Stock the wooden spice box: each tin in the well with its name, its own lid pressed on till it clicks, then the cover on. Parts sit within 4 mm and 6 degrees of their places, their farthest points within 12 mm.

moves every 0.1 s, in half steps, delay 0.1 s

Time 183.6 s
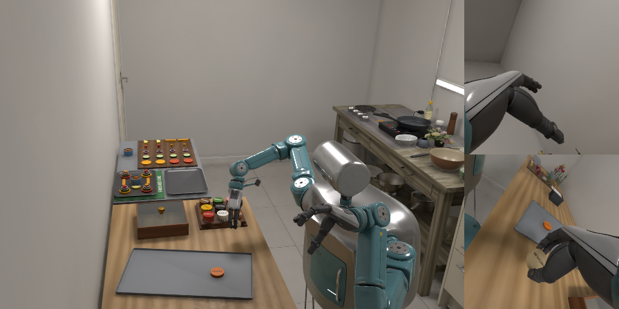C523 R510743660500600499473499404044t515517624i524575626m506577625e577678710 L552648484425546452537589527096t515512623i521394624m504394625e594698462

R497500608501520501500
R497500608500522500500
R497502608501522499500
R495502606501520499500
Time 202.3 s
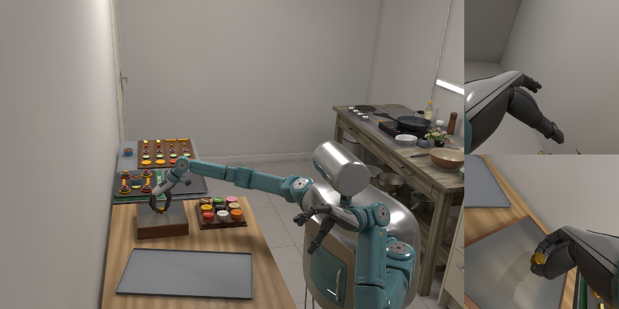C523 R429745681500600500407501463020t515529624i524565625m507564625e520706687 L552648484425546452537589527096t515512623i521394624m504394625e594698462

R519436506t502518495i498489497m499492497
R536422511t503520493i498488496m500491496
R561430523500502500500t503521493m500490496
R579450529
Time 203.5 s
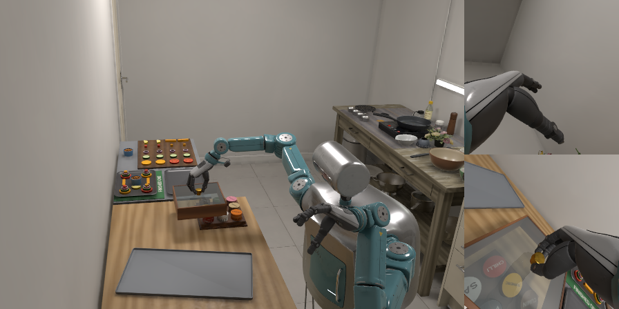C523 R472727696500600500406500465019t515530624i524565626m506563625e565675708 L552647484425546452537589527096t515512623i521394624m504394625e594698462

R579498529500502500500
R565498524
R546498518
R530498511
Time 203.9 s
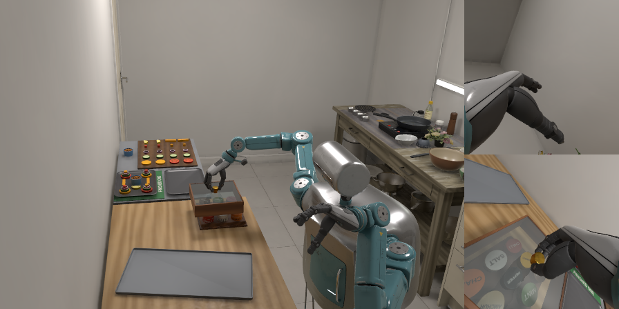C523 R490727702499600500406499466019t515530624i524565626m506563625e584673708 L552647484425546452537589527096t515512623i521394624m504394625e594698462

R514496505
R504496501500500497500
hold
hold
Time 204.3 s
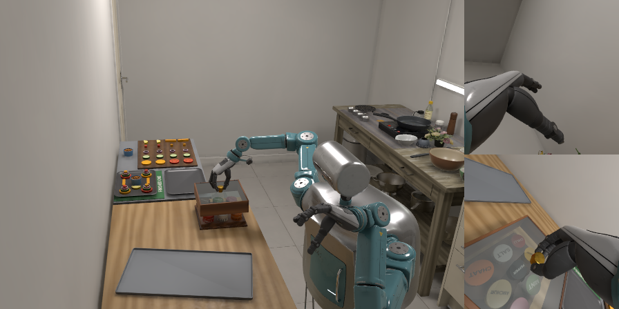C523 R493727704500600500406500466019t515530624i524565626m506563625e585673708 L552647484425546452537589527096t515512623i521394624m504394625e594698462

R500506500
R501514499
R501522499
R500524500
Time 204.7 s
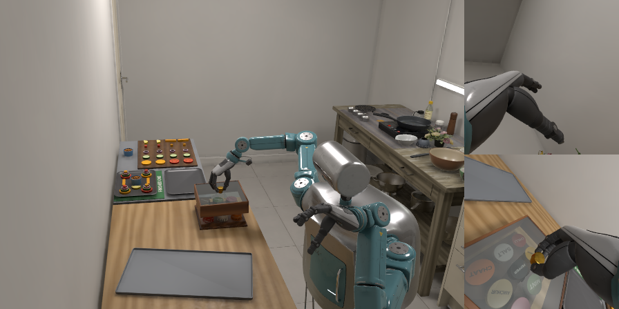C523 R493729703501600500406501466019t515530624i524565626m506563625e585674708 L552647484425546452537589527096t515512623i521394624m504394625e594698462

R500526500
R499524499
R499518499501502501500
R500510500
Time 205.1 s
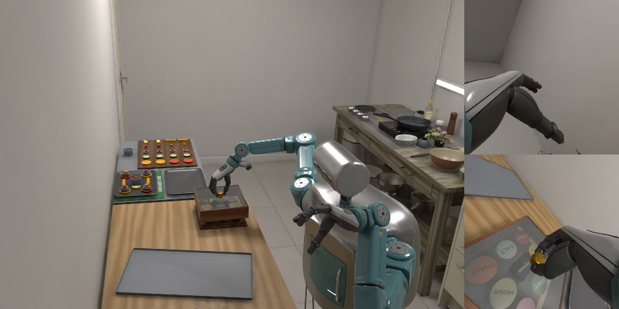C523 R493735703501600500406501466019t515530624i524565626m506563625e584675708 L552647484425546452537589527096t515512623i521394624m504394625e594698462

R501506501
hold
hold
hold
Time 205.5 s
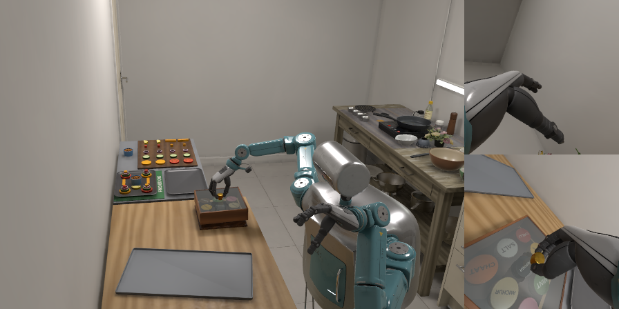C523 R493737704500600501406500467019t515530624i524565626m506563625e584676709 L552647484425546452537589527096t515512623i521394624m504394625e594698462

R500498497
R500500497
hold
R501500499497502500500
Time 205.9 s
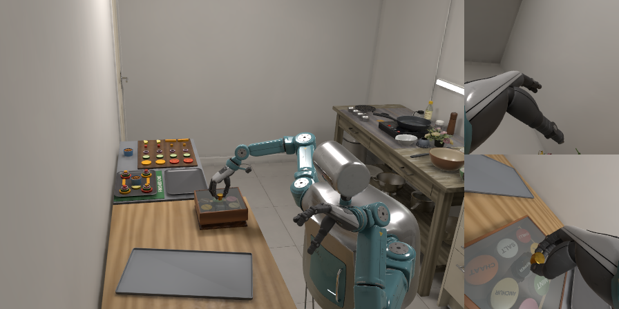C523 R493737703500600501406500467019t515530624i524565626m506563625e584676709 L552647484425546452537589527096t515512623i521394624m504394625e594698462

R501506499t501521493i498487496m500491496
R500514500500500500500
R500518500
R500516500
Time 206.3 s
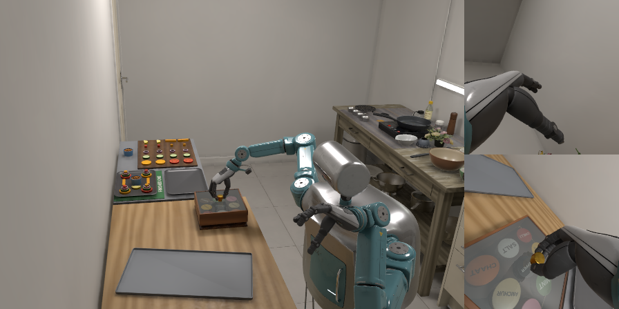C523 R493739703500600500406500467019t515530624i524565626m506563625e584676709 L552647484425546452537589527096t515512623i521394624m504394625e594698462

R501516499
R501514499
R500508500
hold
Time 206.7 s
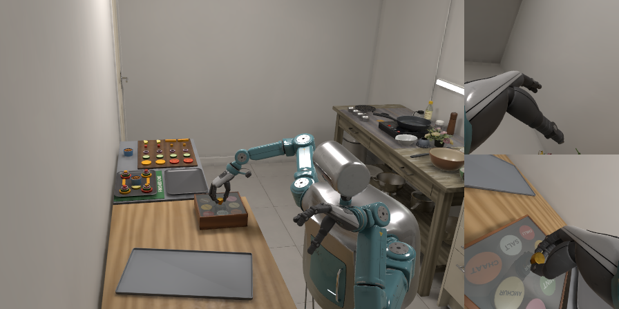C523 R493743703500600500406500467019t515529624i524564625m506563625e584677709 L552647484425546452537589527096t515512623i521394624m504394625e594698462

hold
hold
R500498500
hold
hold
hold
R500498500
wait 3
R500500500t501515495i498491497m500494498
Rt500504499i499497499m500498499
Rt500499500i500501500m500501500
Rt500499500i500502500m500501500
Rt500499500i500502500m500502500
Rt500498500i500502500m500503500
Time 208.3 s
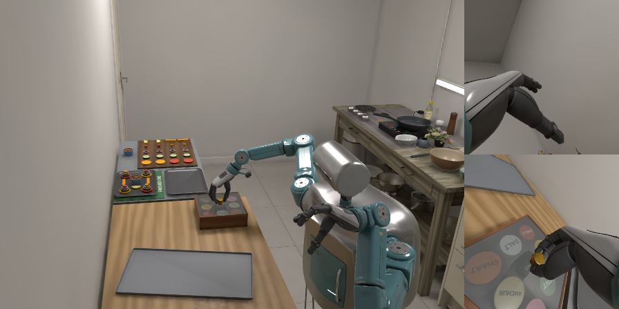C523 R493743703500600500406500467024t515527624i524567626m506565625e584677709 L552647484425546452537589527096t515512623i521394624m504394625e594698462

Rt500494500i500506500m500507500
Rt500491500i500508500m500510500
Rt500493500
hold
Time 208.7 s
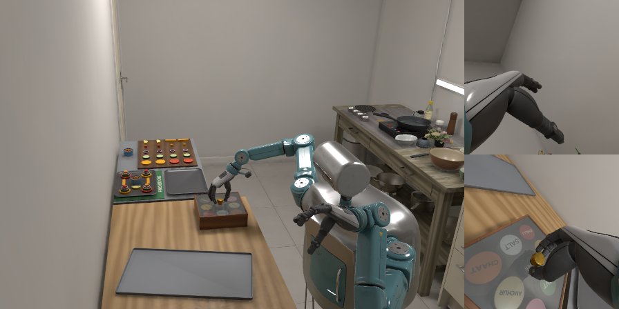C523 R493743703500600500406500467037t515521624i524573626m506573625e584677709 L552648484425546452537589527096t515512623i521394624m504394625e594698462

hold
hold
R500496500t500497500i500503500m500502501
R500484500t500496500i500504500m500504501
R500466497t500497500i500502500m500502500
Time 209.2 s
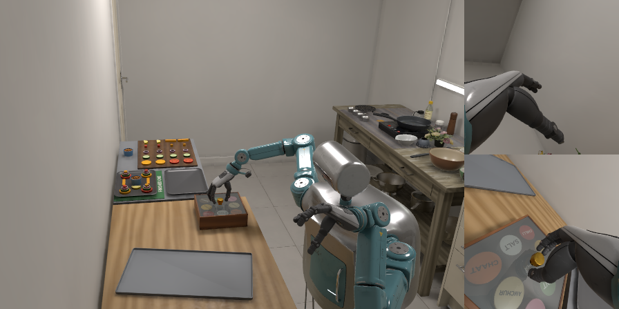C523 R493742703500600500406500467044t515517624i524576626m506576625e584677709 L552648484425546452537589527096t515512623i521394624m504394625e594698462

R501442490t500493500i500506500m500507500
R500424479t500498500i500502500m500502500
R499418456t500493500i500507500m500507500
R500422432t500492500i500508500m500508500
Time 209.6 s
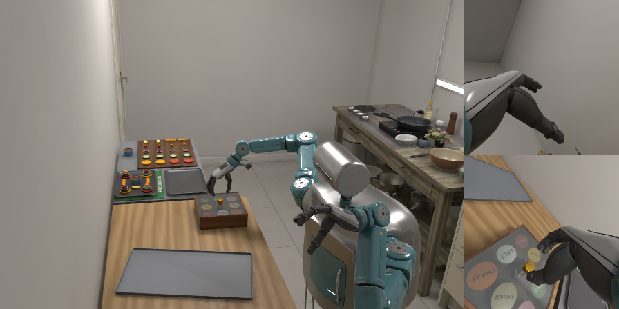C523 R493729700500600500406500467054t515513624i524581626m506581625e585674708 L552647484425546452537589527096t515512623i521394624m504394625e594698462

R500436414
R500450405
R500466405
R502478415
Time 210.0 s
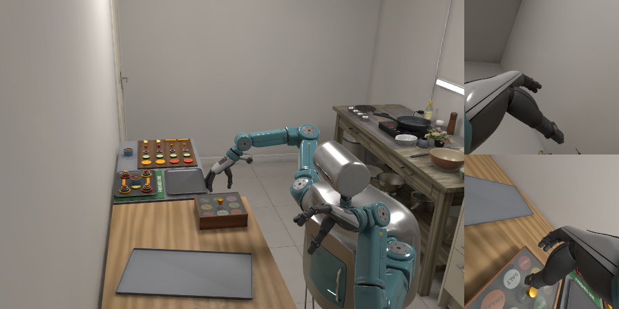C523 R493716679500600501406500467069t515505624i524589626m506589625e585663704 L552648484425546452537589527096t515512623i521394624m504394625e594698462

R501488436e489494498
R502494459e492504503
R501498482
R500498494
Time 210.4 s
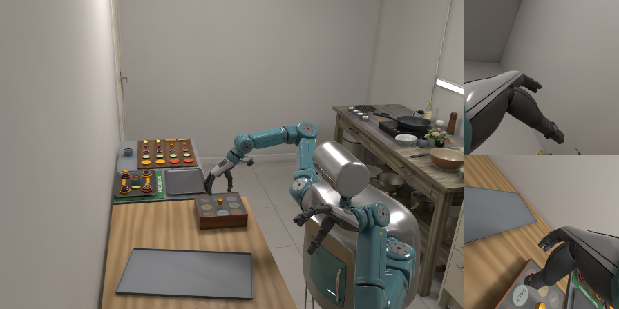C523 R493714670500600500406500467069t515505624i524589626m506589625e583662703 L552647484425546452537589527096t515512623i521394624m504394625e594698462

hold
hold
hold
hold
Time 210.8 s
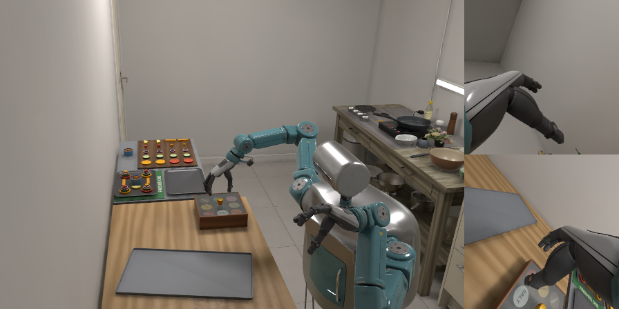C523 R493714669500600500406500467069t515505624i524589626m506589625e583662703 L552647484425546452537589527096t515512623i521394624m504394625e594698462

hold
hold
hold
hold
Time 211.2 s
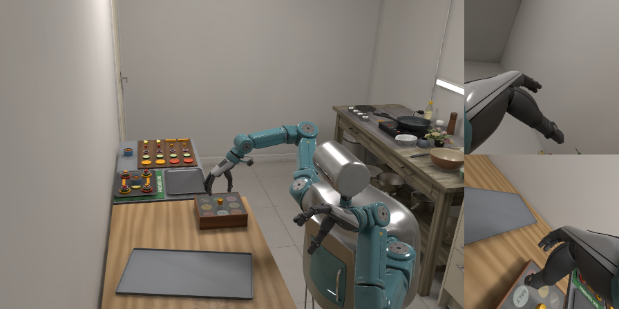C523 R493714669500600500406500467069t515505624i524589626m506589625e583662703 L552647484425546452537589527096t515512623i521394624m504394625e594698462

done
